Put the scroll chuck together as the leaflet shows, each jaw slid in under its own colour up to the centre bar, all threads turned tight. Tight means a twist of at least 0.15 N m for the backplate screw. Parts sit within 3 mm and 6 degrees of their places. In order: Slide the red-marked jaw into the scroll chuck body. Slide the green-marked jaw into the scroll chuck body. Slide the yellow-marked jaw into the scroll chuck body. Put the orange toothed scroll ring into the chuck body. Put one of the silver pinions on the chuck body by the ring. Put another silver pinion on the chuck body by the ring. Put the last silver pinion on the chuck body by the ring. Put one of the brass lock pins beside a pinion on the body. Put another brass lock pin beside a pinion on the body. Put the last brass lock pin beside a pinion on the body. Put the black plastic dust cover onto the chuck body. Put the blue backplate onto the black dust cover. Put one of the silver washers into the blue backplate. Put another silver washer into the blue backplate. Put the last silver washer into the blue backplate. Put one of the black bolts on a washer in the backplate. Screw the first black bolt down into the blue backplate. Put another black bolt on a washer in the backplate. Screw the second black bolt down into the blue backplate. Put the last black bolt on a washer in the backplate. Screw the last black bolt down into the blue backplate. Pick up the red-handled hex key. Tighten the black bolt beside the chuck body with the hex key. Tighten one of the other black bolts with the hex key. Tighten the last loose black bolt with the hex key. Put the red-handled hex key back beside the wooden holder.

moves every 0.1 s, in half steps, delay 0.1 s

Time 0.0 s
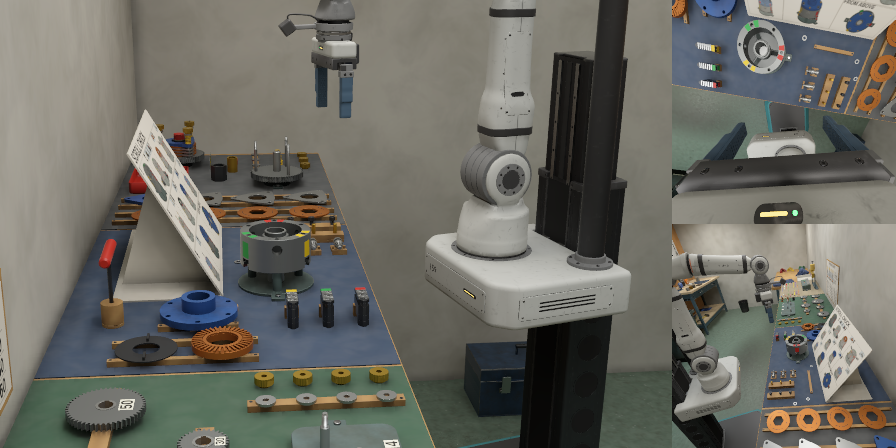C517 R502574678499600500462500593110e587511713

hold
B498500504
B494500515
B488500532
B482499552
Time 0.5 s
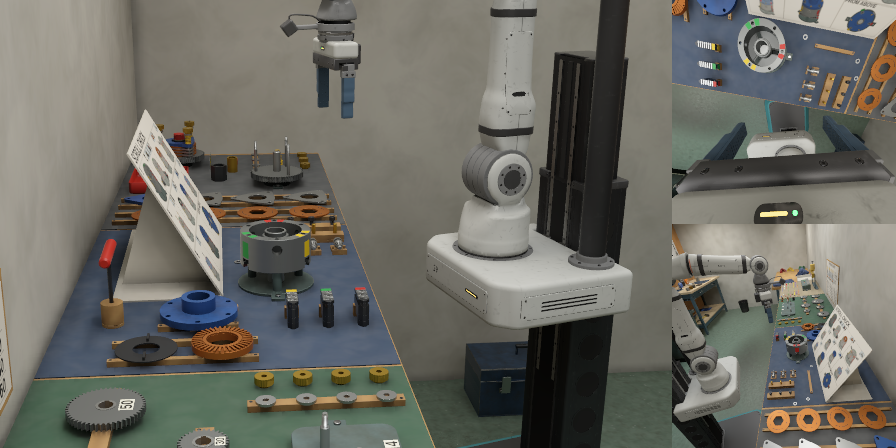C517 R503574678500600500461500592110e588511714

R502500499 B477499570
B473499586
R501500498 B471499597
R503500499 B470498607
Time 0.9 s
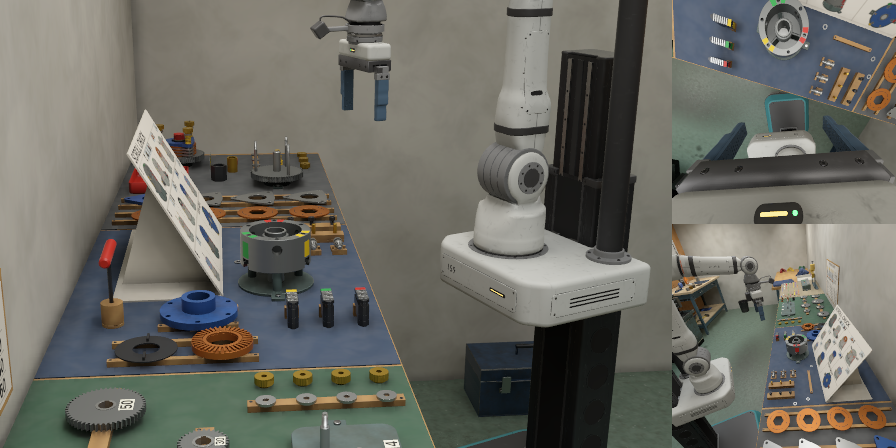C517 R518574671500600500450500586110e596511717

B471498610
R499500497500498500500 B473497607
B476497600
R499500502500500500500 B482497587
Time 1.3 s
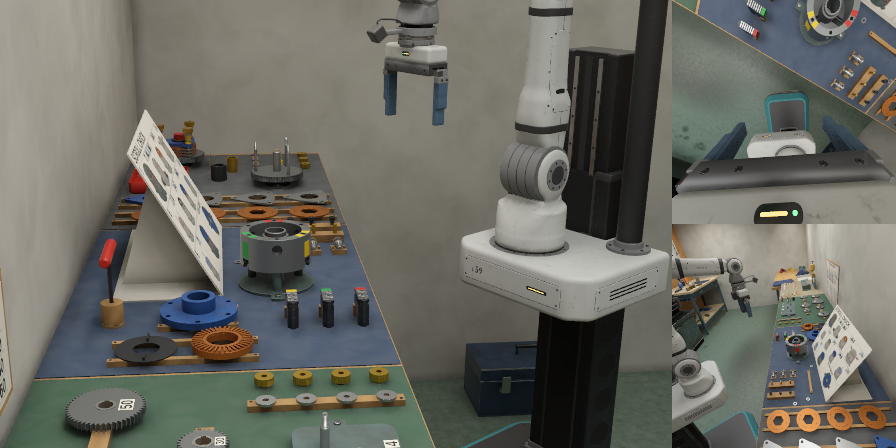C517 R541574661499600500433500574110e608511722

B486495567
R496500505 B491494544
B499495524
B508494512
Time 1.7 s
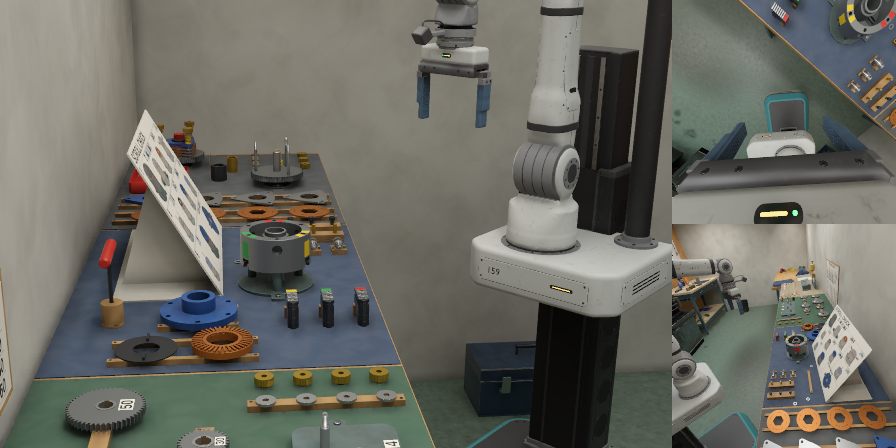C517 R555574654499600500424500565110e614511724

R494500501 B518494506
B527494503
B536495504
B544496506
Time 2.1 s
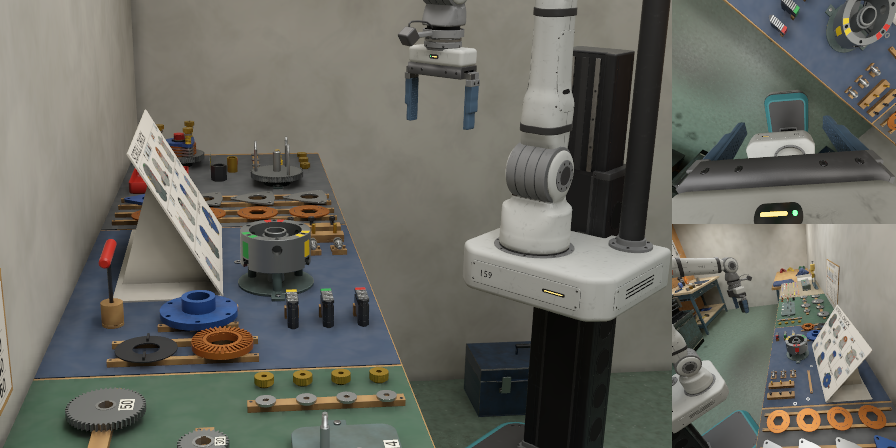C517 R547574649499600500425500566110e609511720

B550497506
B554497505
B555498503
B554498503
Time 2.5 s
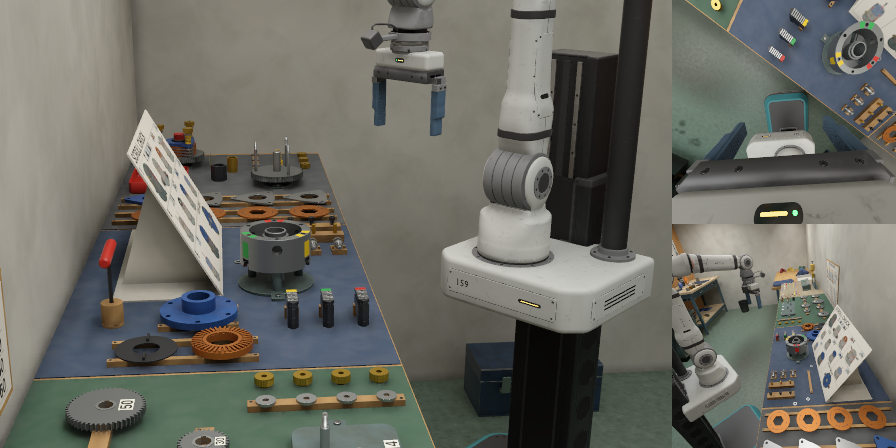C517 R531574635499600500426500568110e596511706

B550498503
R502500501 B545499503
B539499504
B531499505
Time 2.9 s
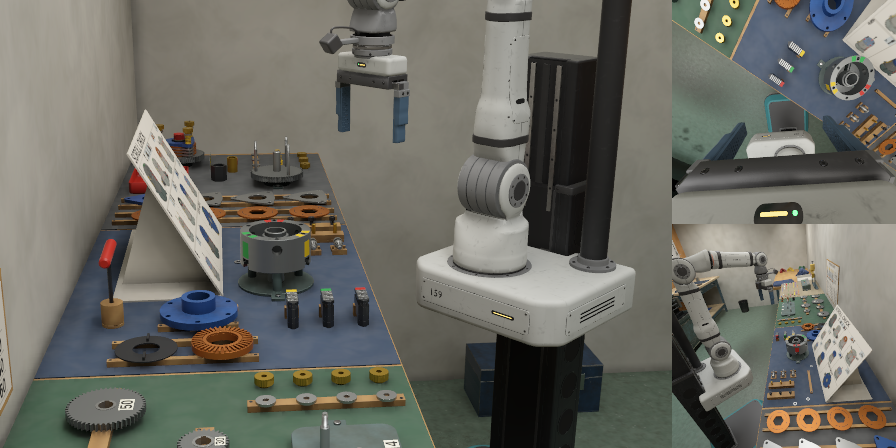C517 R517574622500600500428500569110e582511691

B520498506
B510498507
hold
hold
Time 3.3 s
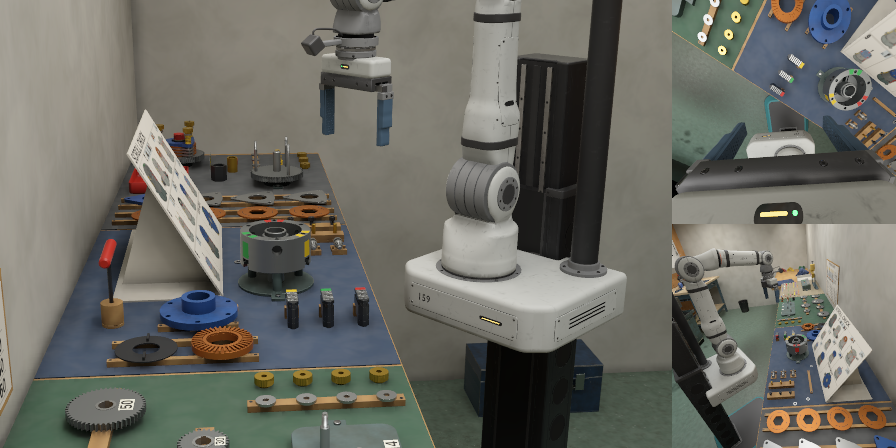C517 R512574618500600500428500569110e576511684

hold
hold
hold
hold
B500500500 E493499
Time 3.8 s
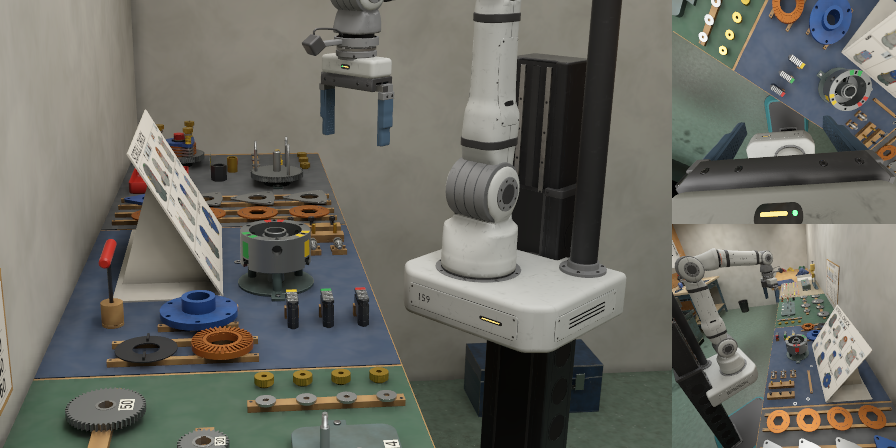C517 R512574617500600500428500569110e576511684

E470495
E439489
E410484
E398483
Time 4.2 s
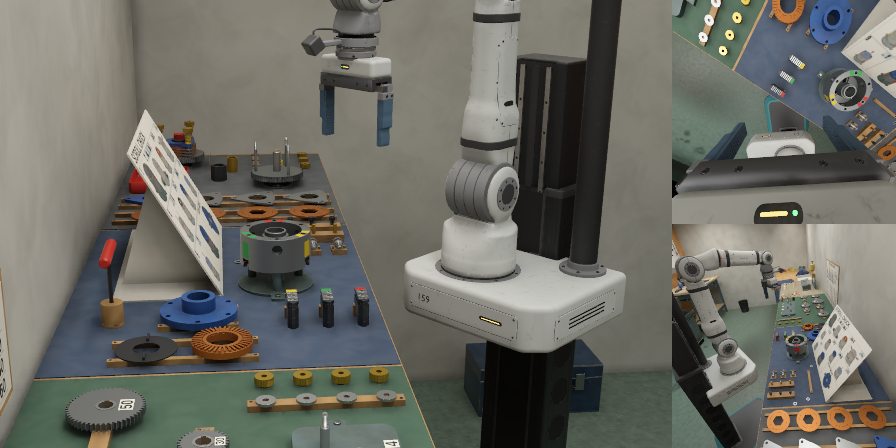C517 R512574617500600500428500569110e575511684

E409485
E439490
hold
hold
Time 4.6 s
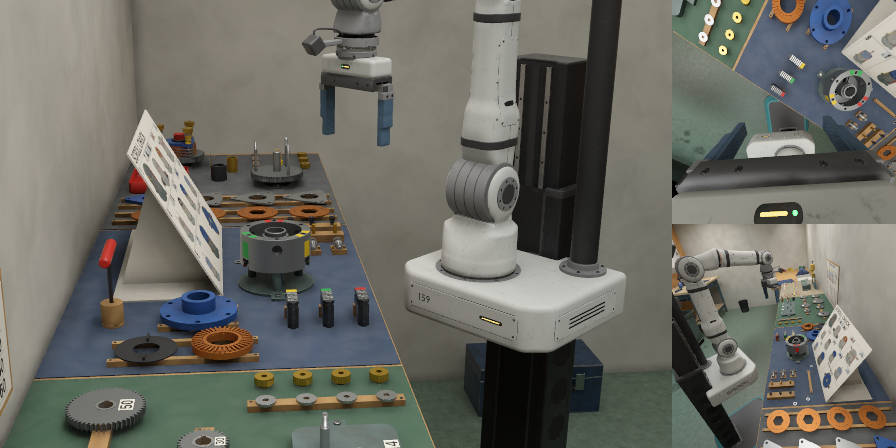C517 R512574617499600500428500569110e576511684

hold
hold
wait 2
R502506500500506500460
R502512502500516500460
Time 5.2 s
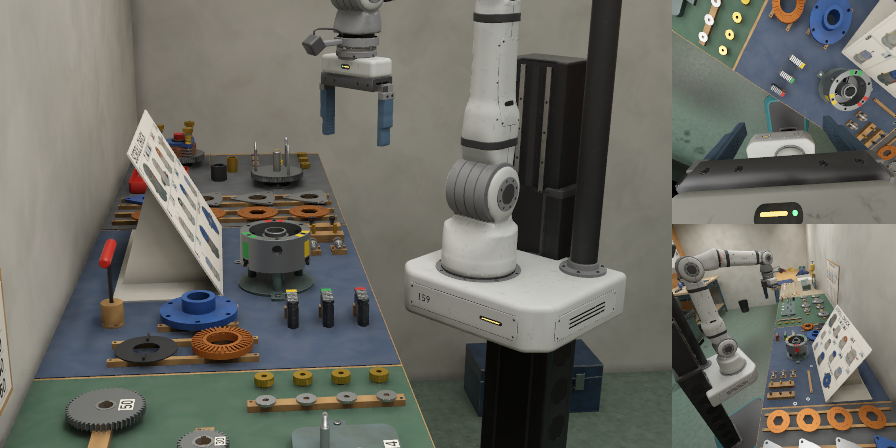C517 R512574617499600500428500569110e576511684

R503526504502532498460
R503538504502546498460
R505554505502564498460
R505566507500580496460
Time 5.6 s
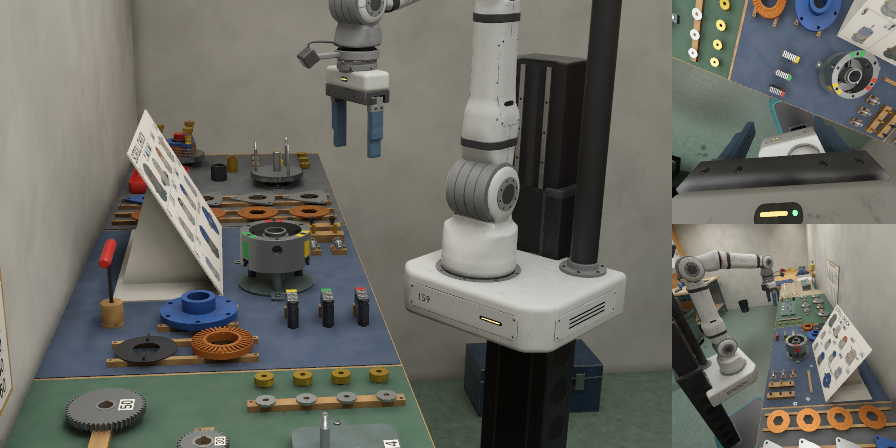C517 R512580618501600501447500585080e575511684

R505576507500592496461
R505582505500598496500
R506584503500600496500
R506584503499600496500
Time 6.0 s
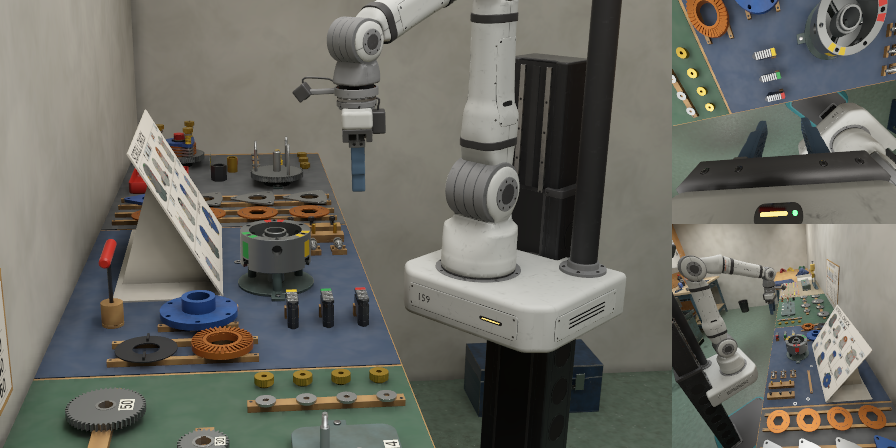C517 R514596619504600500509500600044e574511682

R504586502499600496500
R504588502499598496500
R504586502496592498500
R502580502496584498500
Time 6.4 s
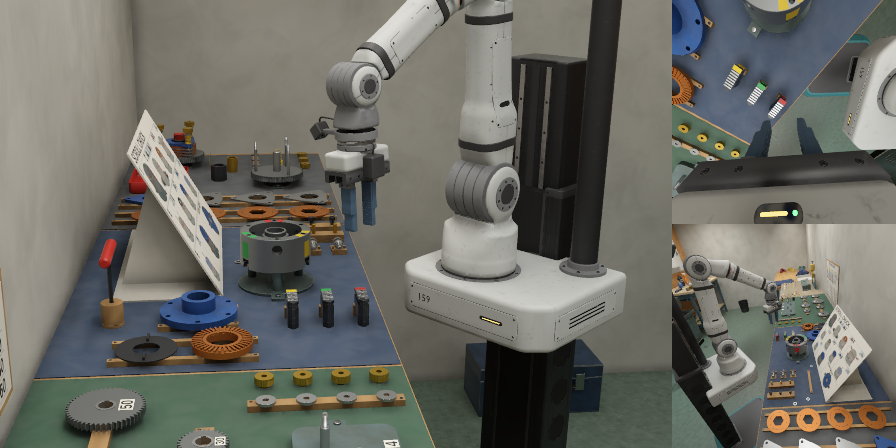C517 R514614619506600495570499571036e570511679

R502570502496574500500
R500562502498562500500
R502550502498550500500
R502538502498538500500
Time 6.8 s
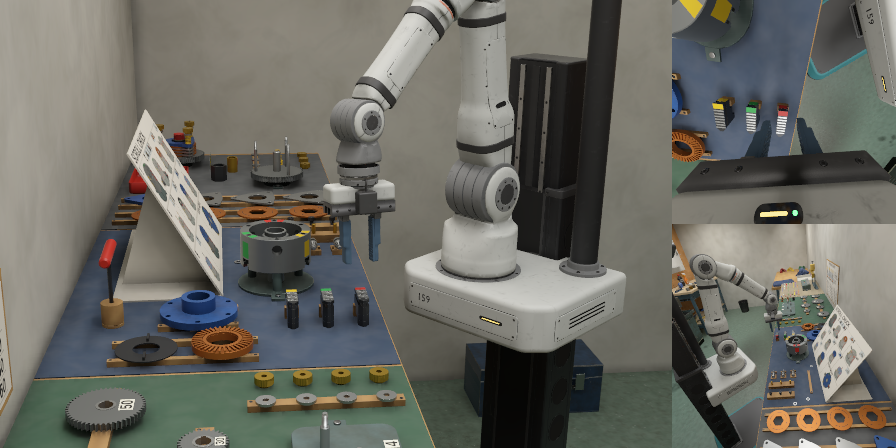C517 R515628620503600491596500529036e566511675

R500526500498526500500
R500516500500516500500
R500506500
hold
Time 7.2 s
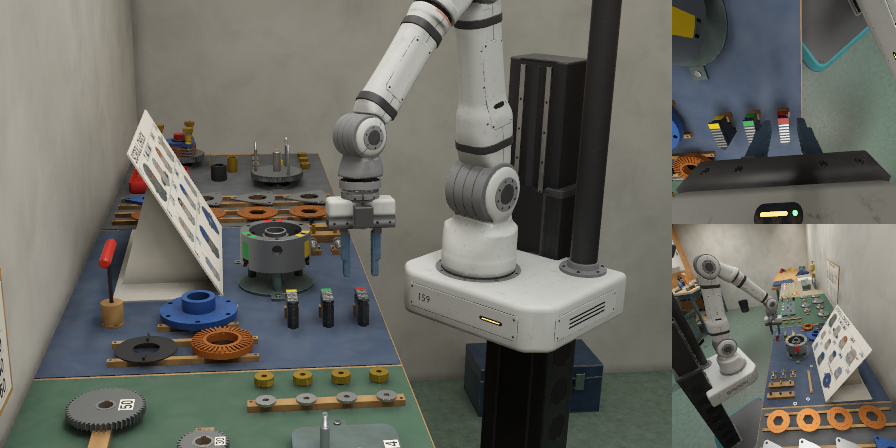C517 R515633620501599490599500512036e563512672

hold
R500500500
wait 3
R500512500500500500494
R498524498
R498540498
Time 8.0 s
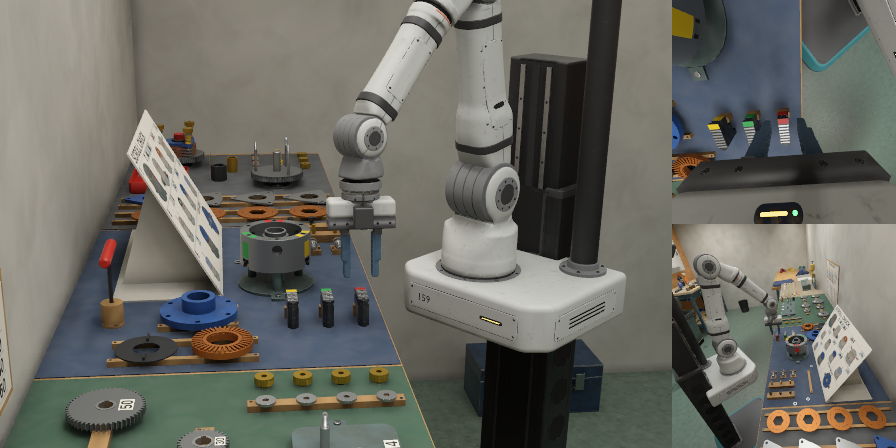C517 R515634620501599490599500513036e563512672

R498548498
R500542500
R500528500
hold
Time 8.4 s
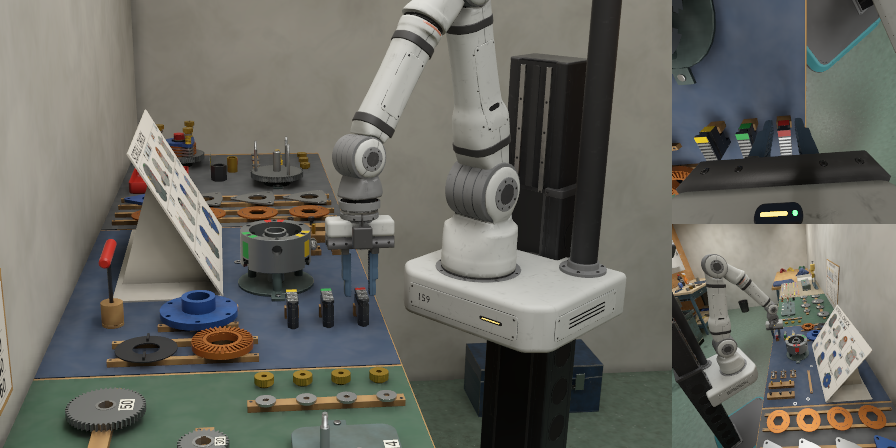C517 R514642619502599490599500513030e557513666

hold
R500500500
R500500500500500500470
hold
hold
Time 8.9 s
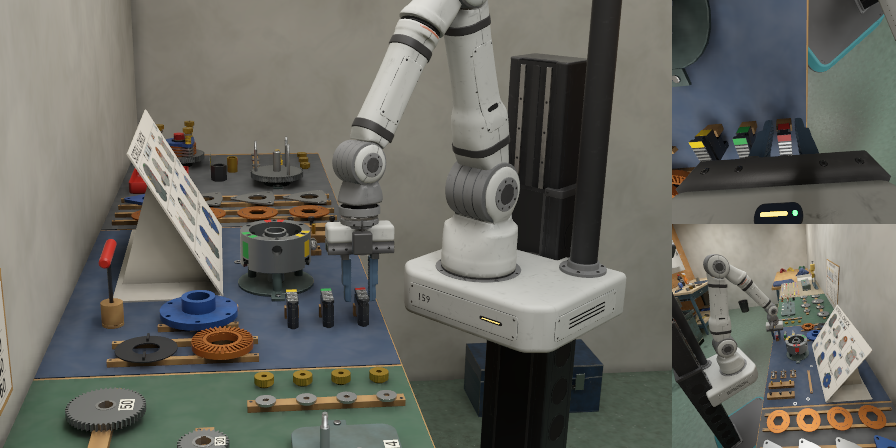C517 R514644619501599490599500513030e556514665

hold
hold
hold
hold
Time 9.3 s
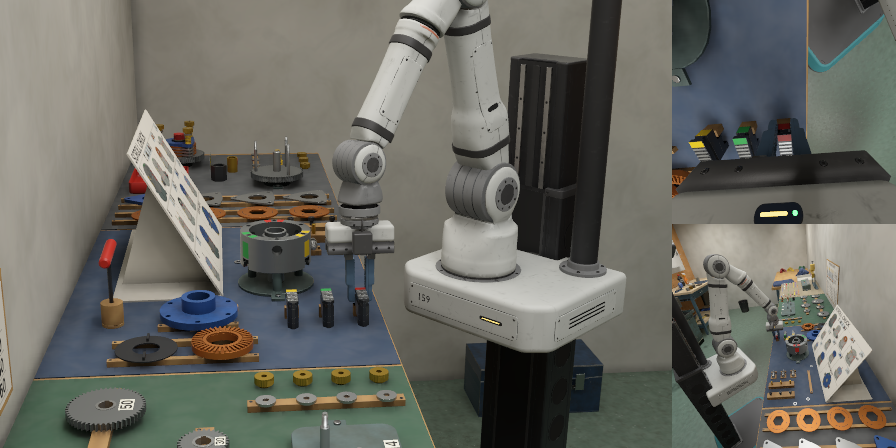C517 R514644619501599490599500513018e556514665

hold
R500488502
R495472507
R483448524
R470430545
R458416565
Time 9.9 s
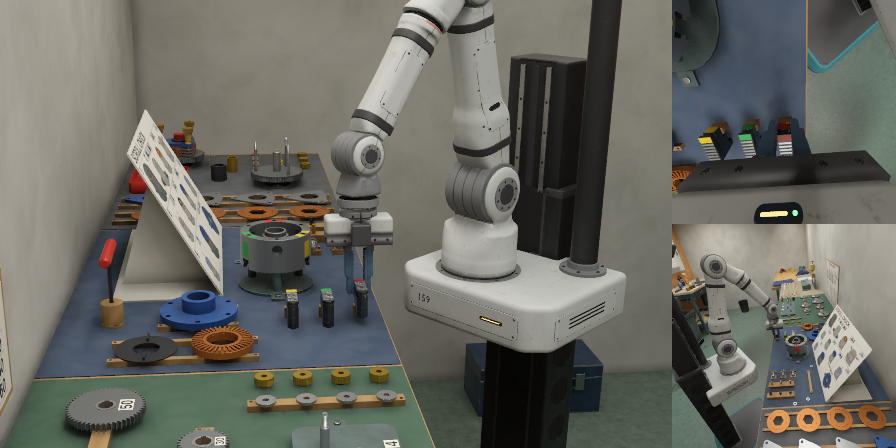C517 R513639621501600490599500513018e559513669

R450412578
R443418590
R438426597
R435438603
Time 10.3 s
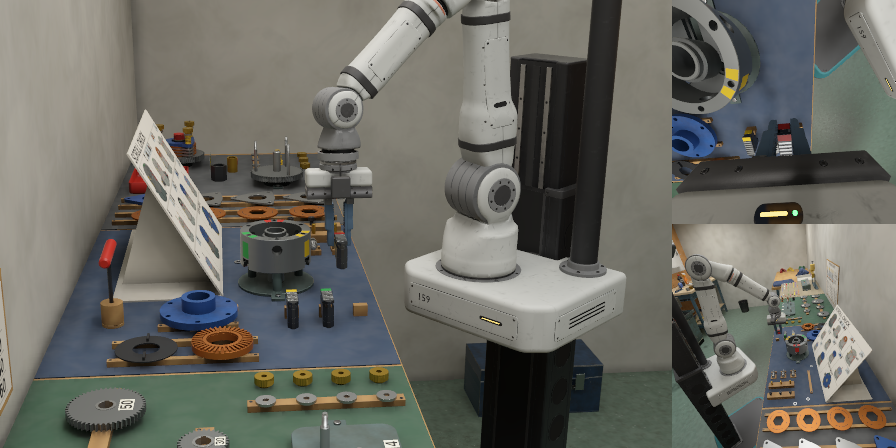C517 R504622636501599490599500513018e569511679

R433446605
R430460608
R428470612500500500500
R427486616
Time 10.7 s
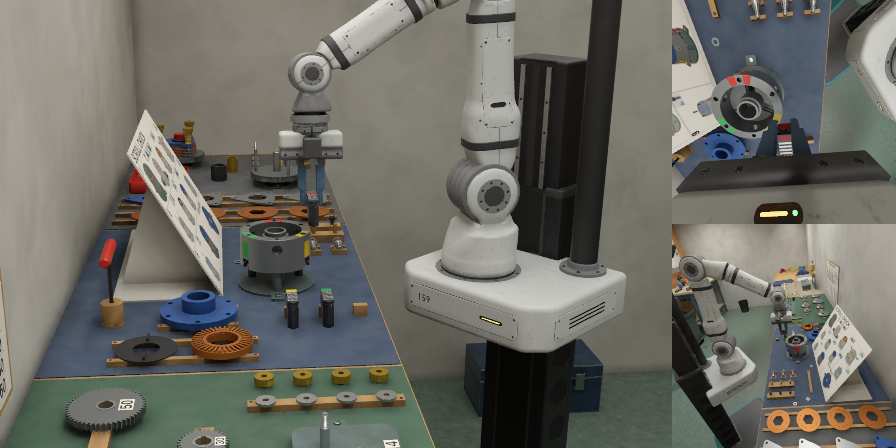C517 R491611657501599490599500513018e570511681

R427498614
R435520603
R443540588
R462564560
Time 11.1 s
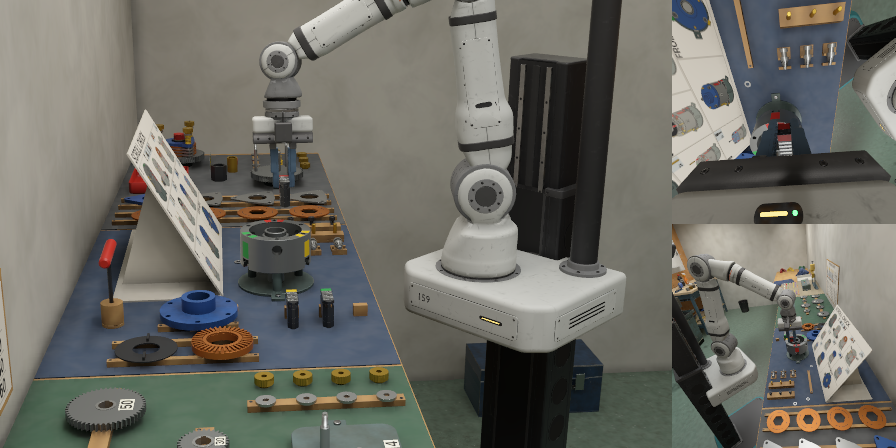C517 R477611680502599490599500513018e559512682

R478578534
R493580511
R500570500
R504550497
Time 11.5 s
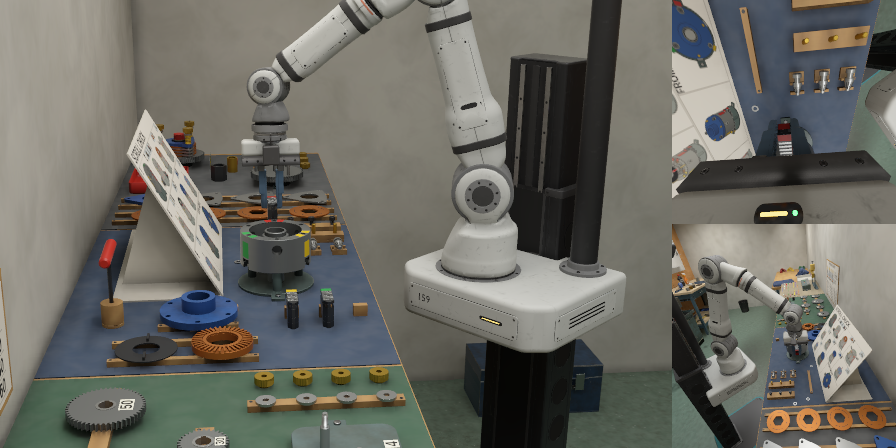C517 R472625688502599490599500513018e546515685

R504530497
R502512498
hold
hold
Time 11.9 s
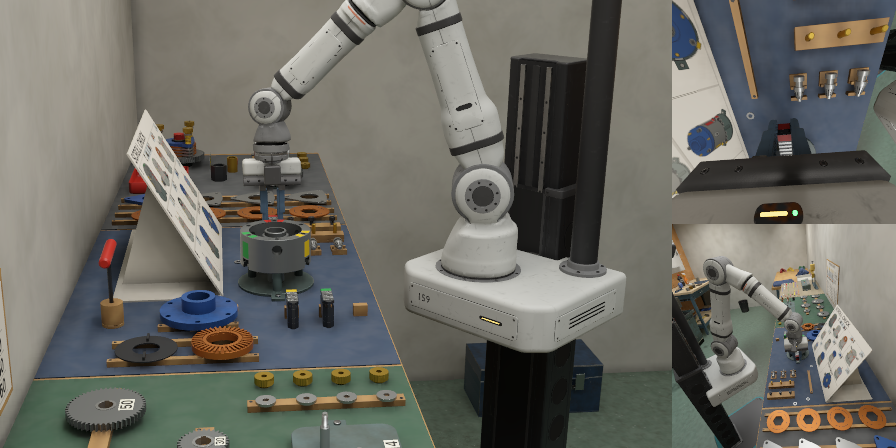C517 R472633688501600490599500513018e542516685

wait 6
R500510498
R500520496
R501532492
R499534492
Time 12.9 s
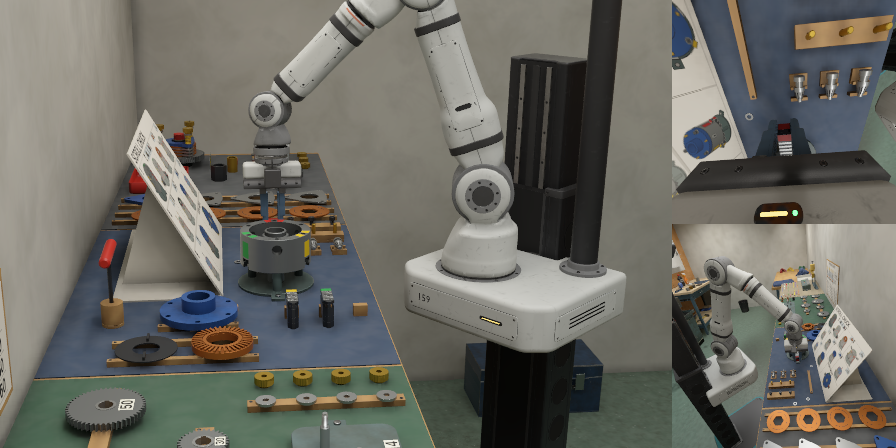C517 R472635687502600490599500513018e541516685

R501526488
R502514484500498500500
R504504484
R501500488
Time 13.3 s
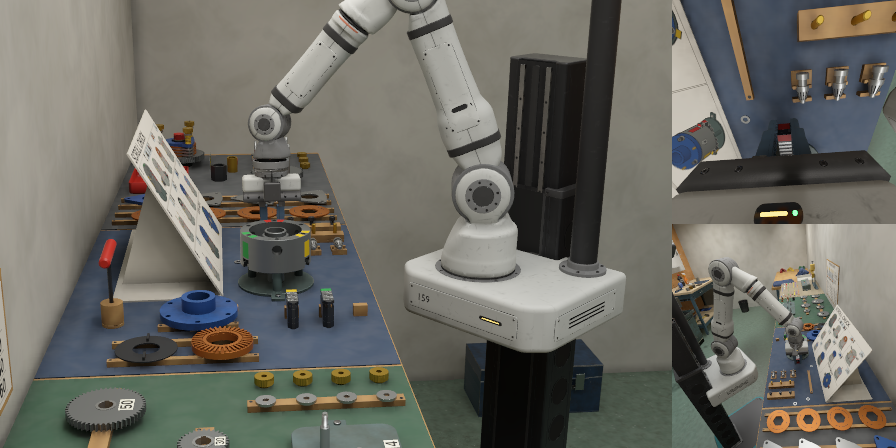C517 R472641685502600490599500513018e537517685

R501496492
hold
R500496498
R500496498
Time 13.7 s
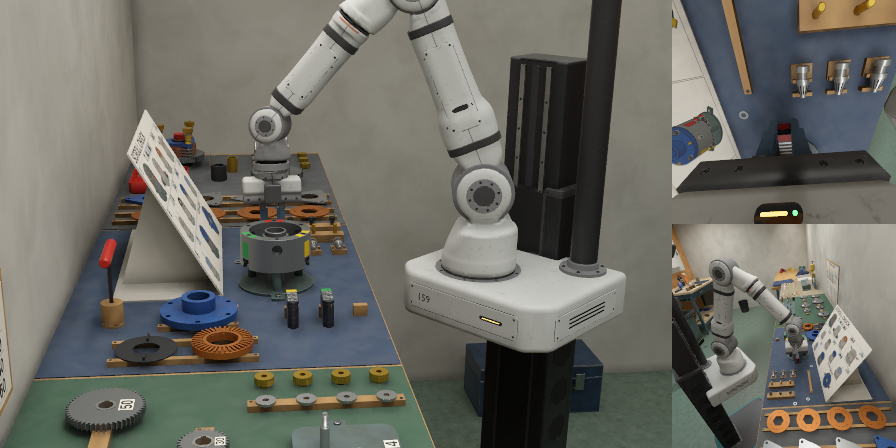C517 R473641683502600491599500513018e537517684

R500496496
R503498494
hold
R500498498
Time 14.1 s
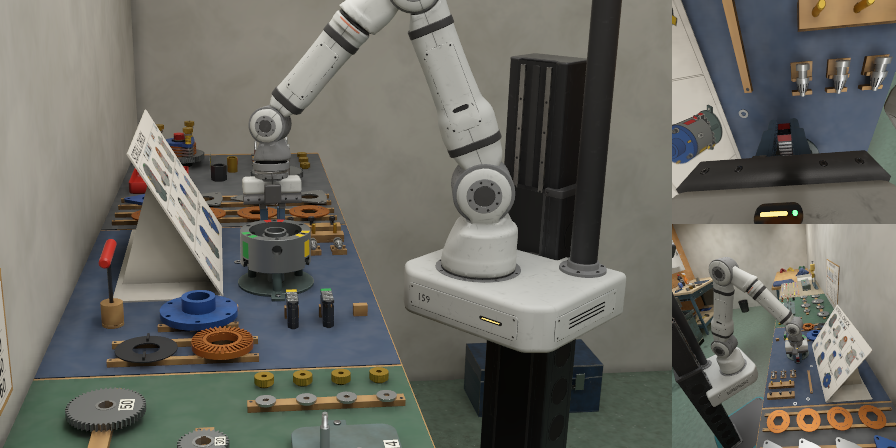C517 R473641682501600491599500513018e538517684

hold
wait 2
R501498492
R504498482
R505498472
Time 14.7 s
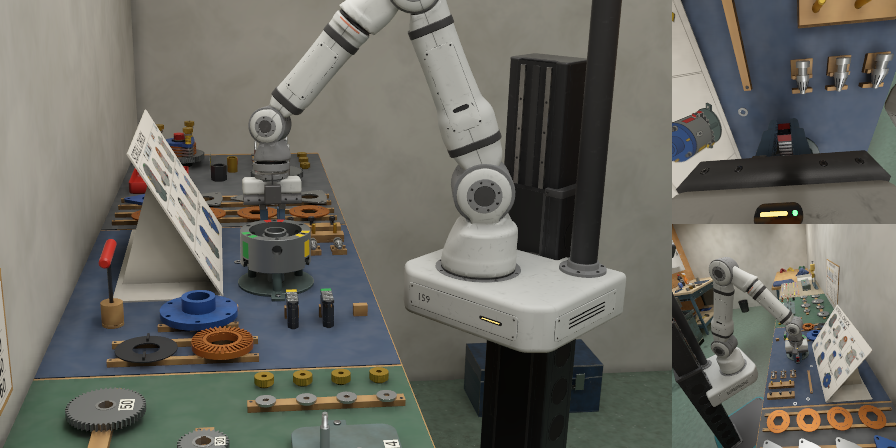C517 R473641681502600491599500513018e538517683

R506498470
R506498470
R505498472
R505498478
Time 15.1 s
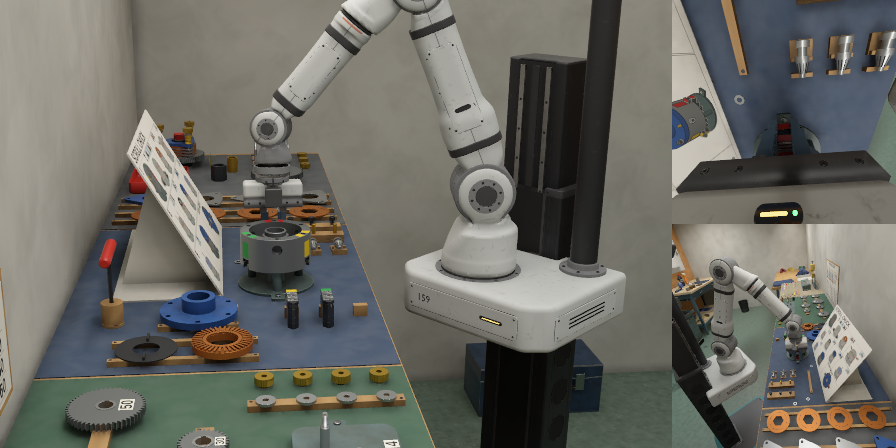C517 R473641675501600491599500513018e538517682

R504498484
R503498490
R503498492
hold
